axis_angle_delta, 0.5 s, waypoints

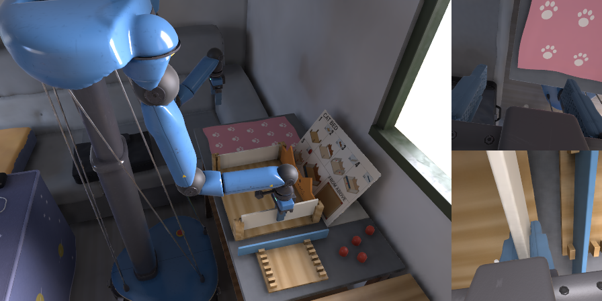R 454 -272 89, 0 0 -100, -1 -100 0, 12. L 378 427 202, 0 0 -100, 0 -100 0, 94. Base. Camera 68 -931 1082, 19 72 -67, 97 -26 0

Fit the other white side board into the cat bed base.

right position: 0.0 0.0 -3.5; gripper: 3.0
left position: 0.0 0.0 0.0
base: 0.0 0.0 0.0
